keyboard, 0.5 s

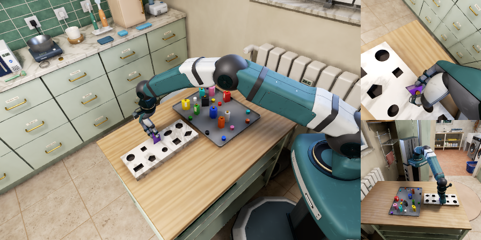R -188 727 623, 35 85 -40, -63 52 58, 24, tips 15 18 125, 22 58 126, 4 57 126. Base. Camera 1550, -6 72 70, 100 9 0

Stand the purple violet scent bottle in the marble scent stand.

> r3 w1 z3 thumb 0 -11 1 index 1 8 2 middle 0 5 1
